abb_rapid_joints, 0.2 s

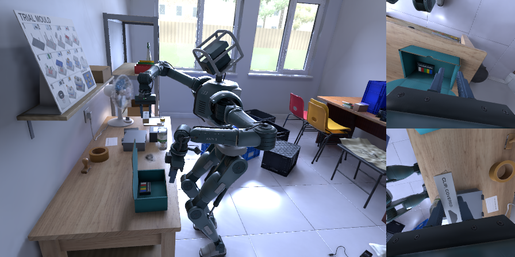R joints 114 13 -102 88 -66 85 -18, 439 2 271, -1 0 -100, 100 0 -1, 33. L joints 90 102 -93 121 90 -75 18, 330 441 153, 18 -9 -98, 1 100 -9, 30. Torso joints 359. Base. Camera 412 1221 703, -19 -90 -38, -98 18 6
T_ROB_R: MoveAbsJ [114.4,12.6,-101.9,88.3,-65.5,85.2,-17.7], vmax, fine, tool0;
T_ROB_R: g_MoveTo 33.0;
T_ROB_L: MoveAbsJ [89.7,102.5,-93.2,120.9,89.9,-75.5,18.1], vmax, fine, tool0;
T_ROB_L: g_MoveTo 30.0;
Set_torso [359.2];
Set_base [0.0,0.0,0.0];

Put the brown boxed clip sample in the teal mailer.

T_ROB_R: MoveAbsJ [113.2,2.6,-100.7,79.0,-65.3,85.6,-16.5], vmax, fine, tool0;
T_ROB_R: g_MoveTo 30.5;
T_ROB_L: MoveAbsJ [89.7,102.5,-93.2,120.8,90.0,-75.4,18.0], vmax, fine, tool0;
Set_base [-0.1,0.1,0.0];
